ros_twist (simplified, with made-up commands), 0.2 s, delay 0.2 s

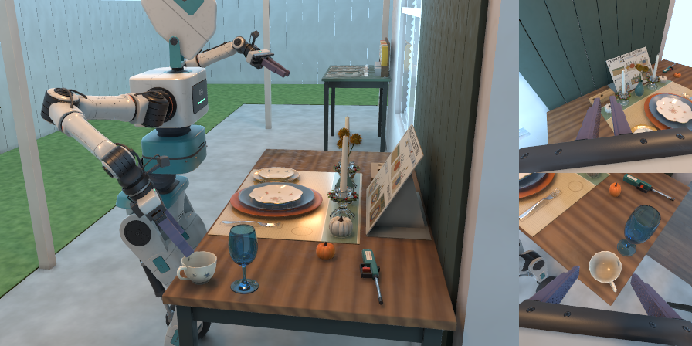R 240 -620 123, 46 24 -86, 46 -89 0, 112. L 406 412 411, 79 -44 -43, -49 -87 0, 20. Base. Camera 611 -1765 679, -14 94 -31, 99 14 -3

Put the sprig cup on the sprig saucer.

right_twist: {linear: {x: 0.012, y: 0.004, z: -0.023}, angular: {x: 0.00, y: 0.00, z: 0.00}}
right_gripper: {position: 0.112}
left_twist: {linear: {x: 0.000, y: 0.000, z: 0.000}, angular: {x: 0.00, y: 0.00, z: 0.00}}
left_gripper: {position: 0.020}
cmd_vel: {linear: {x: 0.000, y: 0.000}, angular: {z: 0.00}}
